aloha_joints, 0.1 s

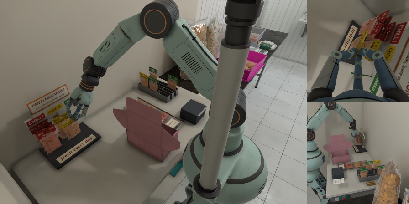R joints -20 35 97 46 32 -21, 540 301 223, 18 49 -85, 98 1 21, 0, tips 0 -9 146, 6 4 146, -6 4 146. Torso joints 319. Base. Camera -147 589 837, 49 -61 -62, -77 -64 1
[-0.345, 0.605, 1.691, 0.800, 0.551, -0.370, 0.00, 0.000, -0.009, 0.146, 0.006, 0.004, 0.146, -0.006, 0.004, 0.146, 0.319, 0.000, 0.000, 0.000]

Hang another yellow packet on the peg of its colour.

[-0.333, 0.644, 1.629, 0.799, 0.578, -0.377, 0.00, 0.000, -0.001, 0.142, -0.003, -0.002, 0.140, 0.004, -0.003, 0.140, 0.319, 0.000, 0.000, 0.000]
